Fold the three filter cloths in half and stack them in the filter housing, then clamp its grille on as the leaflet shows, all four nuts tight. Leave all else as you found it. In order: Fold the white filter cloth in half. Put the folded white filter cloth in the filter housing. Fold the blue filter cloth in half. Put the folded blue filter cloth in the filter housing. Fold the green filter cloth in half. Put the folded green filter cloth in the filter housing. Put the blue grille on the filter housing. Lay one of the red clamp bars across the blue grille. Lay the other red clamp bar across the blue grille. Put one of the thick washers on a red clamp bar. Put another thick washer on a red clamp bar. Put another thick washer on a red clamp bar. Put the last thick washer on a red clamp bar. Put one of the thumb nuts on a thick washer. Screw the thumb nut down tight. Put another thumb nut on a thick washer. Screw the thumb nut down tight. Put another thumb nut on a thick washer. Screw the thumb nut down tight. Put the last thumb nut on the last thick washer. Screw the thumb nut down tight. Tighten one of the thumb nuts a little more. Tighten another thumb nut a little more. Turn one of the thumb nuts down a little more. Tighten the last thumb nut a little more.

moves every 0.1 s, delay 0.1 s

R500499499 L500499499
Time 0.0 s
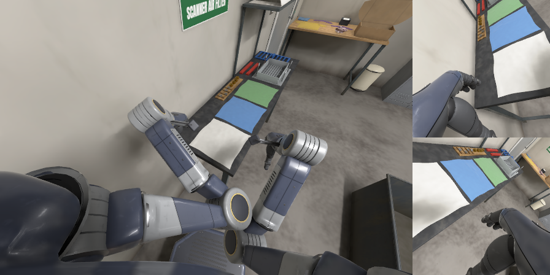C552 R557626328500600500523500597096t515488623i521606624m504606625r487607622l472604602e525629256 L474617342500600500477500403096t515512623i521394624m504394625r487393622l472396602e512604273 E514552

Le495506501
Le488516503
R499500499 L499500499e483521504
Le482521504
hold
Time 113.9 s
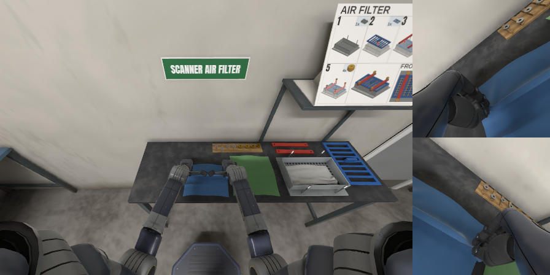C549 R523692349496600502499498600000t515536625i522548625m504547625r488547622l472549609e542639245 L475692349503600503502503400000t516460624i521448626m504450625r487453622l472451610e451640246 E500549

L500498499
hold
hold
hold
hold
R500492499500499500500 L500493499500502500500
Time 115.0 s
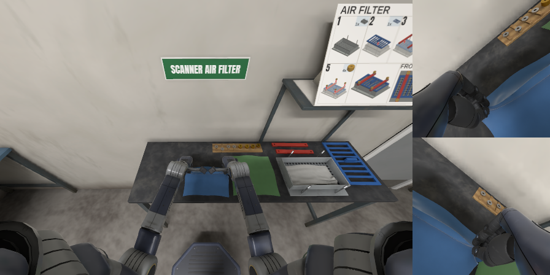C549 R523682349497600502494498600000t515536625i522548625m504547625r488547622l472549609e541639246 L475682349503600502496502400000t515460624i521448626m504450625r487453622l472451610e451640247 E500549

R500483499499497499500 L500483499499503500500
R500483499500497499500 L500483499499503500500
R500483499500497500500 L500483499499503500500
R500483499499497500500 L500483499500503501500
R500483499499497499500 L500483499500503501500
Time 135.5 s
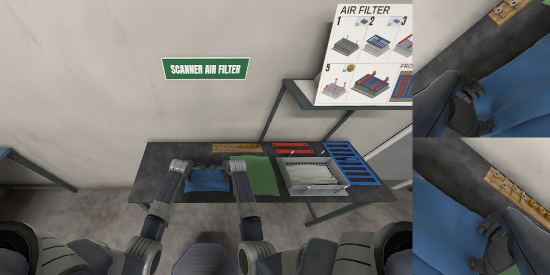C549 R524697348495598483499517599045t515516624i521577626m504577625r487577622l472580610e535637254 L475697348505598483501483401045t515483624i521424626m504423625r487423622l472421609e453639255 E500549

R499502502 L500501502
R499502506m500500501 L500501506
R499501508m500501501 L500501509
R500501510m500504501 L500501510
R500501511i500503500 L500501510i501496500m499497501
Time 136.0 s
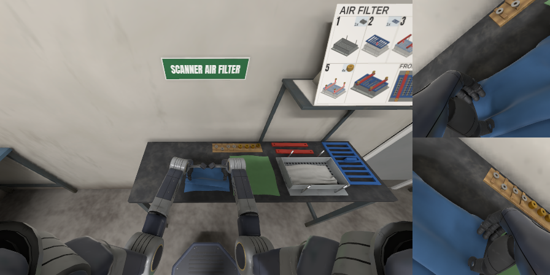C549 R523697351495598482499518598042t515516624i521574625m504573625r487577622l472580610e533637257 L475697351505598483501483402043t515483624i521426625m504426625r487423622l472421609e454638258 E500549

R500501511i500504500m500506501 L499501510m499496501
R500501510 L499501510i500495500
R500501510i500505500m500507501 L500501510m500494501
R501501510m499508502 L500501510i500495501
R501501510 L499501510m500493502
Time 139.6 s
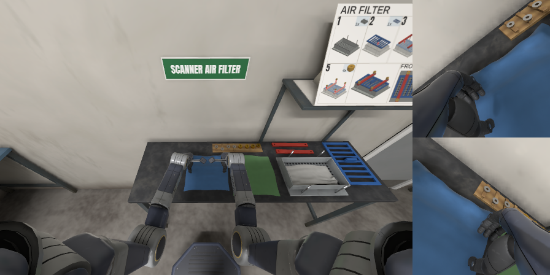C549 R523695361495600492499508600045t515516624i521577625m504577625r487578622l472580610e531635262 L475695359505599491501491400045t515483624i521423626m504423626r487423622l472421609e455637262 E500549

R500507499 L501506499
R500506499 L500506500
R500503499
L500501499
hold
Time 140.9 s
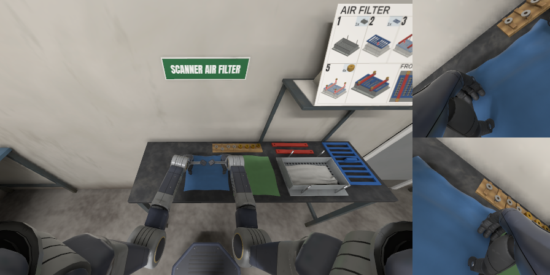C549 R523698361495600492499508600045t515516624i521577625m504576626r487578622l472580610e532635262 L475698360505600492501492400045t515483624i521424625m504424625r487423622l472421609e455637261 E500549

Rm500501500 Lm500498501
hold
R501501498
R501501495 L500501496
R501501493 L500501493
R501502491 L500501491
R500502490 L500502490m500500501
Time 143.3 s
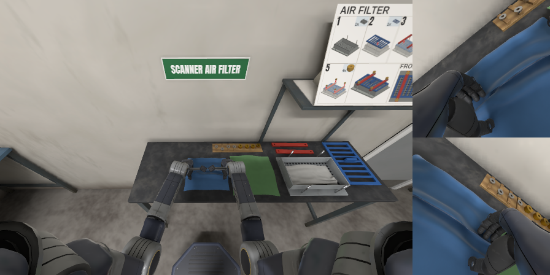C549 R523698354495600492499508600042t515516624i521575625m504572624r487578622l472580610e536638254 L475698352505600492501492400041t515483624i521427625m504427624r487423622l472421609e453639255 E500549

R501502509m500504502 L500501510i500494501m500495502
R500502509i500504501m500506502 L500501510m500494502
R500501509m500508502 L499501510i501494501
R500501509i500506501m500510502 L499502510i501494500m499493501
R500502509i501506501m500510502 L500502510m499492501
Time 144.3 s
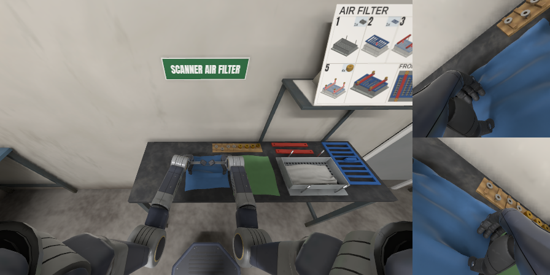C549 R523698361495600492499508600044t515516624i521576626m504576625r487577622l472580610e532635263 L475698360505600492501492400044t515483624i521423625m504424625r487423622l472421609e455637263 E500549

Ri500506500m499509502 L500502501
Lm500492502
Li499496500m500492502
hold
Li499497500
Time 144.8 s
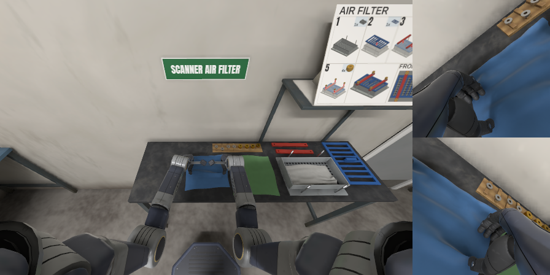C549 R523698361495600492499508600046t515516624i521579626m504576625r487577622l472580610e532635263 L475698360505600492501492400046t515483624i521421625m504424625r487423622l472421609e455637263 E500549

Ri500503500
Rm500509503
R501499501i500502500 L500499501i500499500
R501494501 L500494501
R500490500i500498500 L500489501i501501500m500493502
R499487499t500502500i500499500m500499499r500497500l500497500 L500486500i500502500m500500501
R500489492t500507499i500497500m500492498r500496500l500496500 L500489491i500503500m500506499
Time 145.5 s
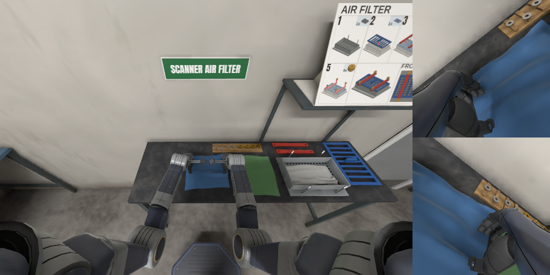C550 R524695360495600491499509600050t515516624i521580626m504585628r487577622l472579610e532635261 L475695359505599491502491400050t515483624i521421626m504416627r487423622l472421609e455637261 E500549

R500494482498500500500t501513498i500495499m500490497 L500495480499500500500i500502500m500507498
R500498477t500501500i500498500m500498499r500499500 L500499473498500500500
R500500476498500501500t500494501m501500500r500503500l500503500 L500499473497500500500
R500501476497500501500m500501500 L500500474497500500500
R500500477497500500500t500495500 L501501474497500500500
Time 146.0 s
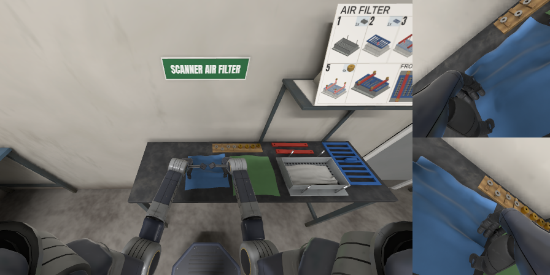C549 R524693350495599488499512599043t515519624i521577626m504577625r487576622l472578610e538638252 L475693347505599488501488401045t515483624i521423626m504423625r487423622l472421609e452639252 E500549

R500500477497500500500r500501500 L500501474497500500500
R500501476497500500500 L500500474498500500500
R500500476497500500500 L500500473498500500500
R500500476497500500500 L500500473497500500500
R500503482 L500503479
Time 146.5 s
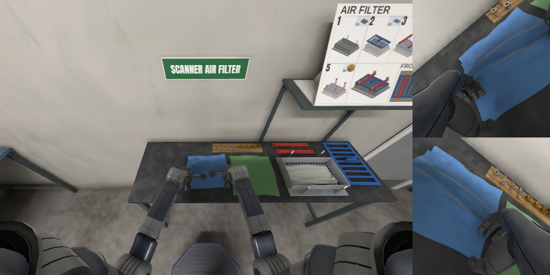C549 R524693338495598483499517599045t515517624i521577626m504577625r487577622l472579610e545639245 L476693335505599484502484401045t515483624i521423626m504423625r487423622l472421609e448640243 E500549

R500507491 L500507490
R499509497 L500509497
R500509498 L500509498
R500506498 L500506498
R500503498
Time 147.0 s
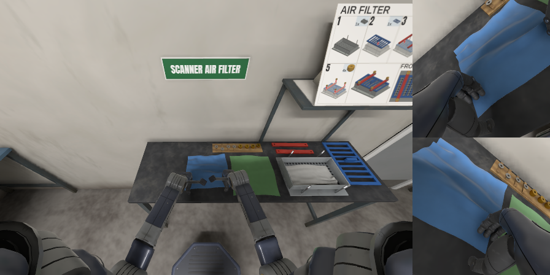C549 R524697334495598482499518598045t515517624i521577626m504577625r487577622l472579610e549640242 L476697330505598483502483402045t515483624i521423626m504423625r487423622l472421609e446640239 E500549

L500501498
hold
Rm500500501
hold
hold
Rm501500501 L500502498m500501501
hold
Rm501501501
L500502498
Rm500501501
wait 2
R500502496 L500502496
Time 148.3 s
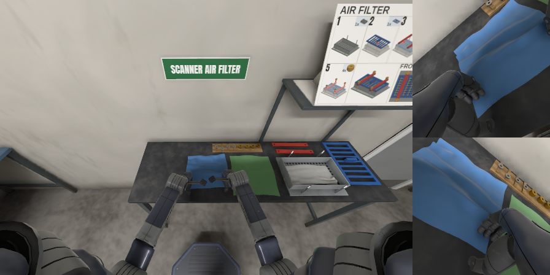C549 R524697335495598483499517599045t515517624i521577626m504576625r487577622l472579610e549640242 L476697331505598483502483401045t515483624i521423625m504424625r487423622l472421609e445640240 E500549

R500502492 L500502493
R500502489m500501501 L500502491
R500502487 L500503489m500501500
R501503486m500497500 L500503489m500503500
R501503486m500495500 L499503489
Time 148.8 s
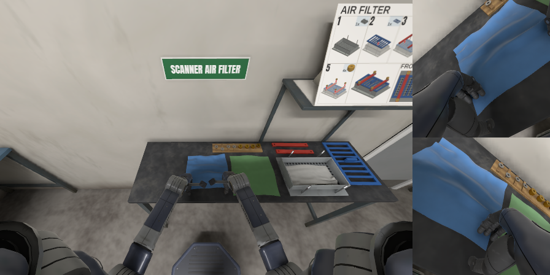C549 R524697331495599484499516599047t515517624i521577626m504581626r487577622l472579610e553640240 L476697328505599484502484401047t515483624i521423625m504420626r487423622l472421609e444640237 E500549

R501502487m500494500 L499503489
R501502488m500494500 L500503489m500505499
R500502488m500494500 L500503490m500506499
R500502488m500495499 L499503490
R500502488 L499502490m500504500
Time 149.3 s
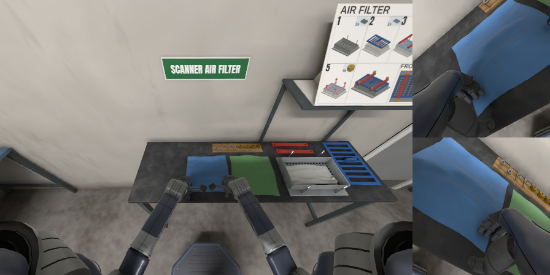C549 R524697326495598483499517599045t515517624i521577626m504577626r487577622l472579610e558639237 L476697324505599484502484401045t515483624i521423626m504423625r487423622l472421609e443639234 E500549

R500502488 L500502490
R500501489 L500502490i500504500m500499501
R500501489m500499500 L500502490m500497501
R500502491i500497500m500501500 L499502492i500505499m500497500
Rm500503500 Li500506499
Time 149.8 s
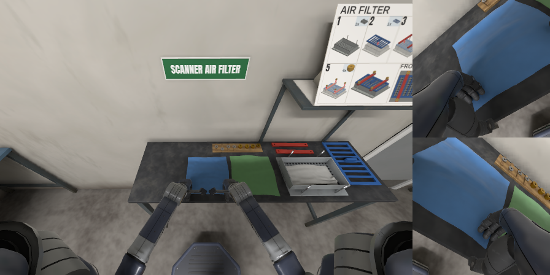C549 R524697321495598483499517599045t515517624i521580626m504574625r487577622l472579610e563638234 L476697321506599484502484401046t515483624i521422626m504423626r487423622l472421609e441639232 E500549

Ri500496499 Li500502500
R501502497i500495499 Li500499500
Lm500502500
Ri500497500m500501501 L500502497
R501495498i500501500 L500496497
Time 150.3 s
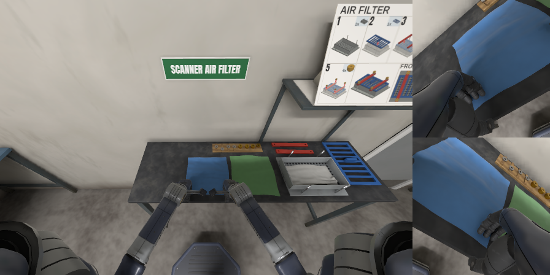C549 R524697321495598483499517599044t515517624i521575625m504577625r487577622l472579610e564638234 L476697320505598483502483401045t515483624i521424625m504422625r487423622l472421609e440639231 E500549

R501487499m499501501 L499488498m500503501
R500487508 L500486508m500501501
R499493520501500500500i500501501 L500493520501500500500
R499498527502500500500 L500498527502500500500m500499500
R500499529503500500500 L500499529502500500500
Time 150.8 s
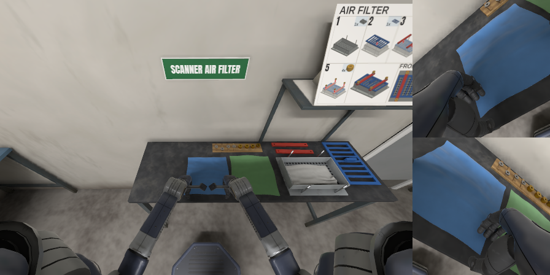C549 R524693327495598483499517599045t515517624i521577625m503577626r487577622l472579610e560639237 L476693326505599484502483401044t515483624i521424625m504424626r487423622l472421609e442639235 E500549

R500499529m501500500 L500499529503500500500
R500499528503500500500 L499499528
R501499527 L499499527503500500500
R501499527503500500500 L500499527
R500499528503500500500 L500500527502500500500
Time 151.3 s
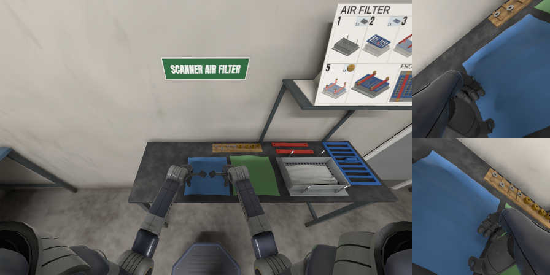C549 R524693342494599487499513599045t515517624i521577626m504577626r487577622l472579610e546640245 L475693341505599488501487401045t515483624i521424625m504423626r487423622l472421609e449640246 E500549

R500500528503500499500 L500499528503500500500
R500499519 L500499519
R500499507 L500499507
hold
L500499498
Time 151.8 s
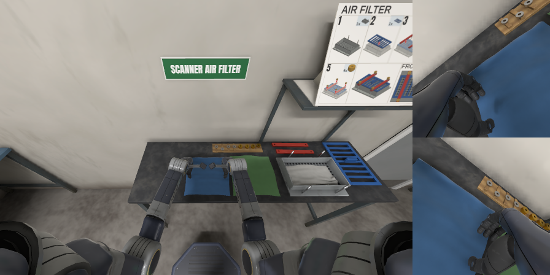C549 R524693352495599490499510599045t515517624i521577626m504577626r487577622l472579610e538638253 L475693351505599490501490401045t515483624i521424625m504423626r487423622l472421609e452639254 E500549

hold
hold
hold
R500500500
R500500499
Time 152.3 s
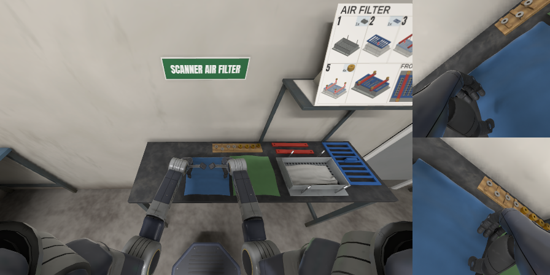C549 R524693352495599490499510600045t515517624i521577626m504577626r487577622l472579610e538638254 L475693351505599490501490401045t515483624i521424625m504423626r487423622l472421609e452639254 E500549

hold
hold
hold
R500502504 L501501504
R500503509 L501503510501500499500
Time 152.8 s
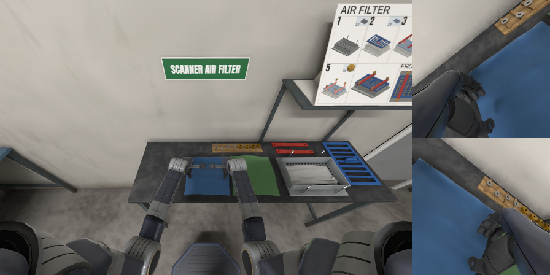C549 R524693352495599490499510600045t515517624i521577626m504577626r487577622l472579610e538638254 L475693352505599490501490401045t515483624i521424625m504423626r487423622l472421609e452639254 E500549

R500503510501500501500 L501504513
R501504509 L501504511501500500500
R501505505501500500500 L500503506
R500504501 L500504501
R500504499 L500505499
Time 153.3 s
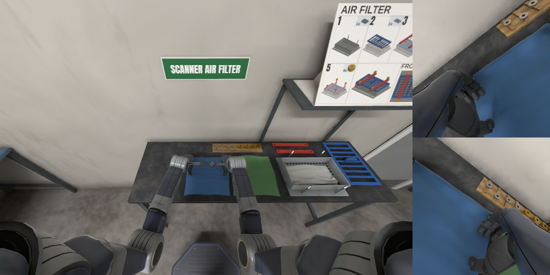C549 R524696357494599491498509600045t515517624i521577626m504577626r487577622l472579610e535637258 L476696357506599491501491400045t515483624i521424625m504423626r487423622l472421609e454638259 E500549

R500504498 L500505499
R500503499
hold
L500500499
hold
Rm499500500
Lm500499500
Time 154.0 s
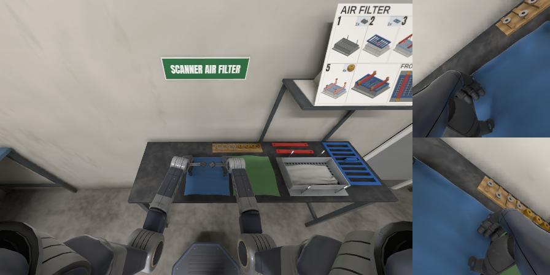C549 R524698357495599492498508600045t515517624i521577626m504577625r487577622l472579610e535637258 L476698357506599492501491400045t515483624i521424625m504423625r487423622l472421609e454638259 E500549

hold
L500501499
R500501499
L500501499m500499500
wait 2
R501501498m500501500 L500501498
R501501496 L500501496
R500501493m501501500 L500501493
R500502491 L500502491
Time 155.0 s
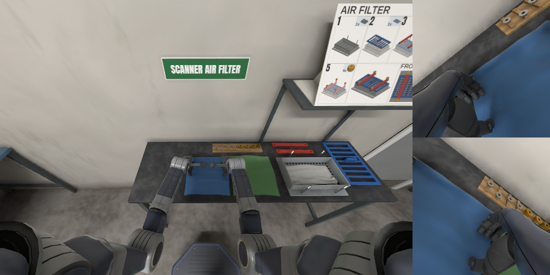C549 R524698357495600492498508600045t515517624i521577626m504578625r487577622l472579610e535637258 L476698357506600492501492400045t515483624i521424625m504423625r487423622l472421609e454638259 E500549

R500502490 L500502490
R500502490m500496500 L500502489
R500502490 L500502489m499503501
R500502490m500494501 L500502490m499504500
R500502490m500494501 L500503490m500505500
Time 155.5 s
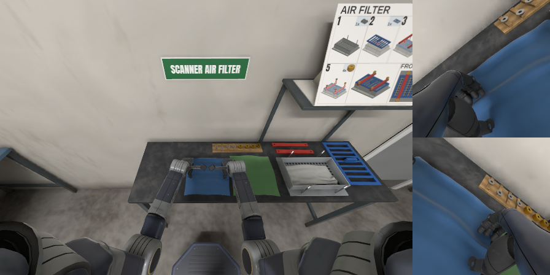C549 R524698353495600492498507600047t515517624i521577626m504580625r487577622l472579610e538638254 L476698353506600493501492400047t515483624i521424625m504419625r487423622l472421609e453639255 E500549

R500503490 L500503490m500506500
R501504489m499494499 L500503489m500507500
R501503489m499493499 L500503489
R501503489 L500503490m500507499
L500503492
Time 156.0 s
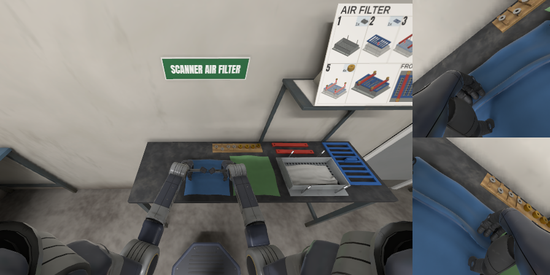C549 R524698350495600493498507600045t515517624i521577626m504578625r487577622l472579610e541639250 L476698350506600493501493400045t515483624i521424625m503422626r487423622l472421609e451639252 E500549

Lm501505499
hold
Lm501503500
Rm501496499 Lm500502500
R500501497501500499500m501496500 L500500497502500501500
R500500497503500498500m501497500 L500499497504500502500m500501500
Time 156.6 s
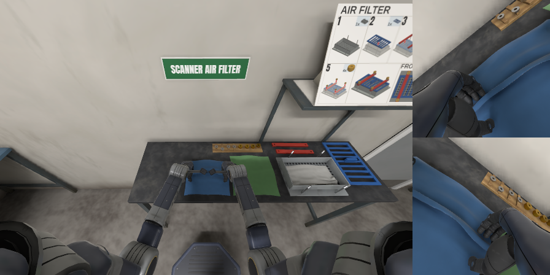C549 R524698349495600493498507600044t515517624i521577626m504575625r487577622l472579610e542639249 L476698348505600493501493400044t515483624i521424625m504425625r487423622l472421609e451639250 E500549

R500499500503501499500 L500499501504500502500
R500499503503501500500i500500499m500501500 L500499507503500501500m500499501
R500500506503500500500m500502500 L500500510503500500500m500498501
R500501506503500500500m500503500 L500500509503500500500m500498500
R500501503502500500500 L500500505m500498500
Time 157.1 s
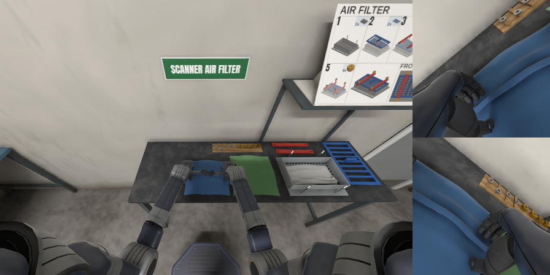C549 R524698350496600498499502600044t515517624i521577625m504575625r487577622l472579610e542639249 L476698352503600499501499400044t515483624i521424625m504425626r487423622l472421609e451639251 E500549

Rm499502500 L500501501m500498500
R500501498m499503500
R500502499 L500502498
Rm500503501
hold
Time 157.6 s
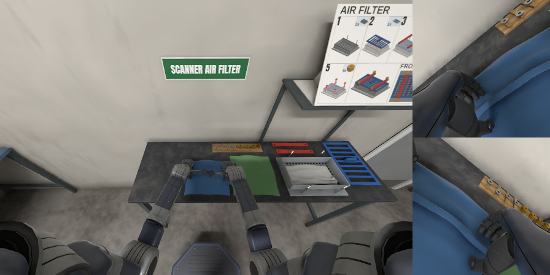C549 R524699351496600500499500600044t515517624i521577625m504576624r487577622l472579610e542639249 L476698353503600500501500400044t515483624i521424625m504424625r487423622l472421609e451639252 E500549

hold
Rt500505500i500496500m500497501r500495500l500496500 Lt500495500i500504500m500504500r500505500l500505500
hold
Ri500496500m500496500r500495500 Lt500495500i500504500m500504500r500505500l500505500
Rt500504500i500497500m500496500r500495500l500496500 Lt500495500i500504500m500505500r500505500l500505500
Rt500504500i500497500m500496500r500495500l500496500 Lr500505500l501505500
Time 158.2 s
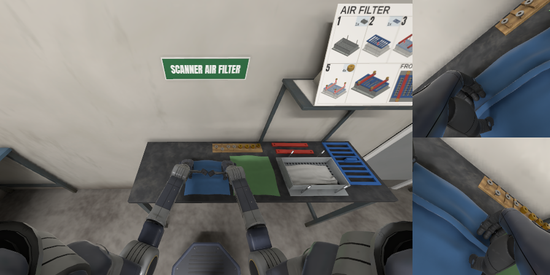C549 R524698351496600500499500600037t515521624i521573625m504573625r487572622l472575610e542639249 L476698353503600501501501400038t515480625i521428625m504426625r487428622l472426609e451639251 E500549

Ri500497500r500495500l500495500 Lt500495500i500503501m500505500r500505500l501505500
Rt500504500i500497500m500495500r500495500l500495500 Lt500495500i500503501m500505500r500505500l500505500
Rt500504500i500497500m500501500r500495500l501494500 Lt500495500i500504500m500505500r500505500l500505500
Rt500504500i500497500m500501500r500495500l501494500 Lt500495500i500506500m500506500r500505500l500505500
Rt500504500i500497501r500495500l500494500 Lt499495500i500506500m500501500r500505500l500505500
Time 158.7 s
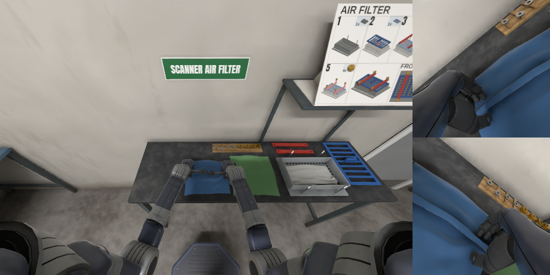C549 R524698351496600500499500600029t515526624i521568625m504573625r487563622l472566610e542639249 L476698353503600501501501400026t516472625i521434626m504429626r487437622l472435609e451639251 E500549

Rt500504500i500497500r500495500l500494500 Lt499495500i500506500r500505500l500505500
Rt500505500i500496500r500495500l500494500 Lt500495500i500506500r500505500l500505500
Rt500505500i500495500r500495500l500494500 Lt500495500i500506500r500505500l500505500
Rt500506499i500496500r500495500l500494500 Lt500495500i500506500r500505500l500505500
Rt500507499i500495500r500494500l500494500 Lt500495500i500507500r500506500l500505500
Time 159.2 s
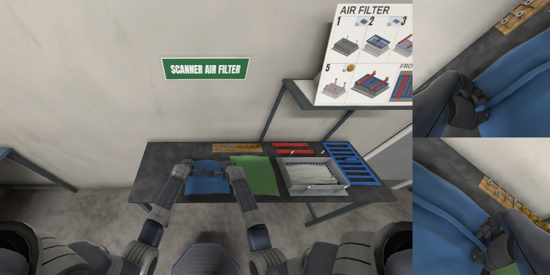C549 R524698351496600500499500600023t515529625i521562625m504574625r487555622l472556610e542639249 L476698353503600501501501400014t515465625i521443626m504429626r487445622l472444609e451639252 E500549

Rt500507499i500495500r500494500l500494499 Lt500494500i500508499r500506500l500505500
Ri500495500m500500501r500494500l500495499 Lt500492499i500508498r500506500l500505500
Rt499504500i500494500 Lt500493498i499507498m500502500r500497500l501500500
Rt499504500i500494499m500501500 Lt501488496i499507498m500504499l501496500
Rt500504500i500494499 Lt501483493i499511496m500506498
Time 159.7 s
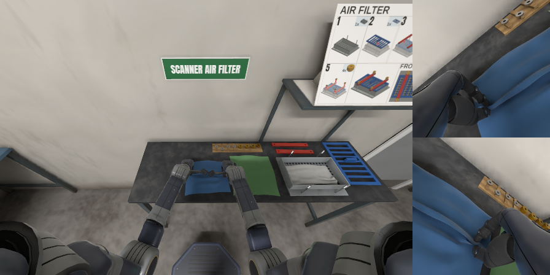C549 R524698352496600500499500600013t515536624i521555626m504573625r487547622l472549609e542639249 L476698353503600501501501400008t515462625i521448626m504429626r487449622l472448609e451639252 E500549

Rt500505500i500494499 Lt502481493i499512496
Rt500506500
Rt500507500i500494499 Lr500501500
Rt500506498i499496499m500499500r500510500l500507501 L499501499t502481493m500501500l500501500
Rt501513495i499492497m500497499r500509500l501509500
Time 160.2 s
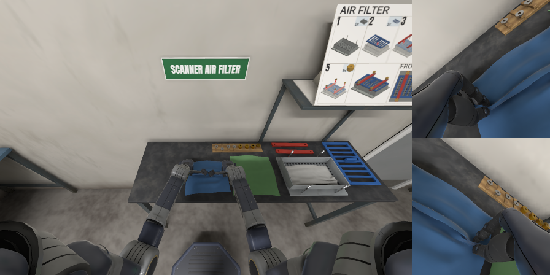C549 R524698352496600500499500600009t515539626i522553626m504574625r487549622l472550609e542639249 L476698353503600500501500400004t515461625i522449626m504435624r487447622l473445609e451639252 E500549

Rt502519493i498489496m500495500
Rt502520492i498488495m500495499 L499501499500500500500i498512495
Rt502519493 Lm500501500
Rt502519493r500499500
Rl500499500
Lt502480493r500501500
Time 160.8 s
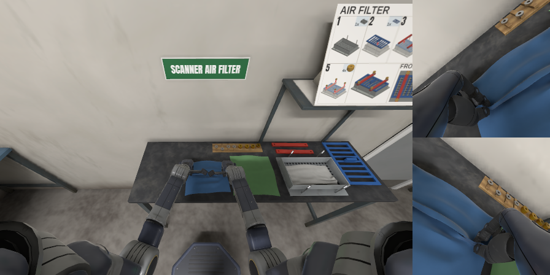C549 R523698351496600500499500600005t514541625i520553626m504568624r487555622l473557609e542639249 L476698353503600500501500400003t515461625i522449626m504436624r487447622l473445609e451639252 E500549

hold
Ll500501500
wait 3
R501498499 L499498499
R501495499 L500495499
R500492500 L500492499
R500491499 L500490498
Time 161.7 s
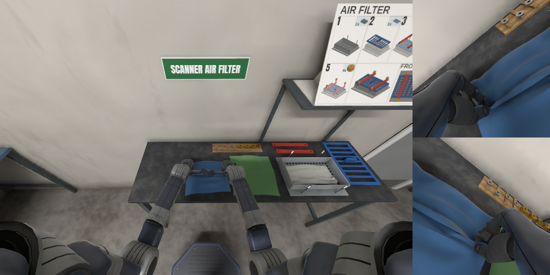C549 R524697351496600499499500600004t513542624i520554626m504568624r487555622l473557609e542639249 L475697352503600500501500400002t514460625i522450626m504436624r487448622l473446609e451639251 E500549

R500491499i500486495 L500490498i498512495
R500491499 L501491499t504481493
R500491499 L501491499
R500491500 L500491499
R500492499 L500491499i496510496m500501500
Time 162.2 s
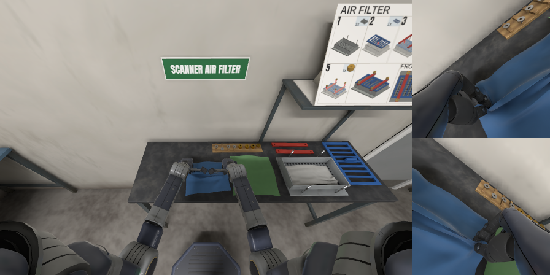C549 R524692351496600500499500600003t513543624i522554627m504568624r487555622l473557609e542639249 L476692352503600500501500400000t511455623i524451625m504436624r487448622l473446609e451639251 E500549

R500491499 L500492499
R501491499 L500491499
R501492500 L500491499
R500491500 L500492498
R500492499 L500492499
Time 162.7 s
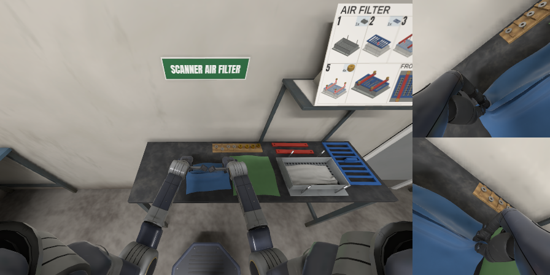C549 R524689351496600500499500600002t513544624i522554627m504568624r487555622l473557609e542639249 L476688352503600500501500400000t509455623i522450626m504436624r487448622l473446609e451639251 E500549

R500495499 L500495499
hold
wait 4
R501499499
hold
hold
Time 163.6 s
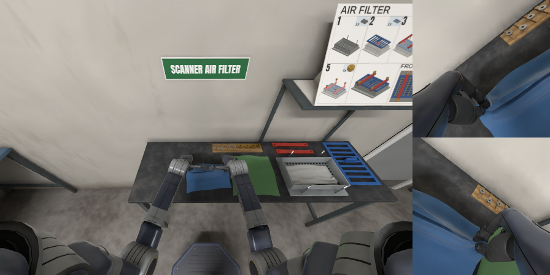C549 R524686351496600500499500600002t513544624i522554627m504568624r487555622l473557609e542639249 L476686352503600500501500400000t509455623i522450626m504436624r487448622l473446609e451639251 E500549

hold
R500503496 L499502496
R500507494 L499506494
R500508493 L500508493
R500507494 L500508493
R500507493 L500507493
